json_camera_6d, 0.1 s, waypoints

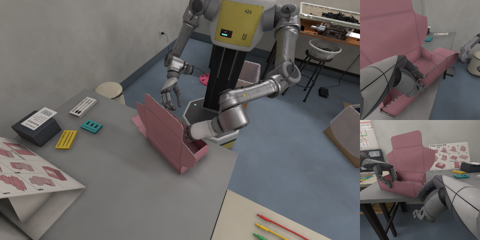R -19 -71 929, 33 93 17, -66 36 -66, 32, tips 15 27 134, 25 75 136, 7 74 135, -12 76 131. L 49 63 810, -21 31 92, 94 -18 28, 0, tips 17 -43 133, 24 -60 135, 6 -54 134, -11 -54 131. Base. Camera 1484, 6 -67 -74
{"right": {"position": [-0.019, -0.071, 0.929], "rotation": [0.676, -0.107, -0.729, -0.658, 0.358, -0.662], "gripper": 0.032, "thumb": [0.015, 0.027, 0.134], "index": [0.025, 0.075, 0.136], "middle": [0.007, 0.074, 0.135], "ring": [-0.012, 0.076, 0.131]}, "left": {"position": [0.049, 0.063, 0.810], "rotation": [-0.255, -0.932, 0.258, 0.943, -0.181, 0.280], "gripper": 0.000, "thumb": [0.017, -0.043, 0.133], "index": [0.024, -0.060, 0.135], "middle": [0.006, -0.054, 0.134], "ring": [-0.011, -0.054, 0.131]}, "base": [0.000, 0.000, 0.000]}

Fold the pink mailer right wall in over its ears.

{"right": {"position": [-0.030, -0.059, 0.924], "rotation": [0.643, -0.161, -0.749, -0.650, 0.402, -0.645], "gripper": 0.032, "thumb": [0.015, 0.026, 0.134], "index": [0.025, 0.076, 0.135], "middle": [0.007, 0.075, 0.135], "ring": [-0.012, 0.076, 0.131]}, "left": {"position": [0.048, 0.066, 0.817], "rotation": [-0.258, -0.930, 0.261, 0.944, -0.186, 0.271], "gripper": 0.000, "thumb": [0.008, -0.071, 0.120], "index": [0.022, -0.043, 0.127], "middle": [0.005, -0.046, 0.130], "ring": [-0.011, -0.055, 0.131]}, "base": [-0.001, 0.000, 0.001]}
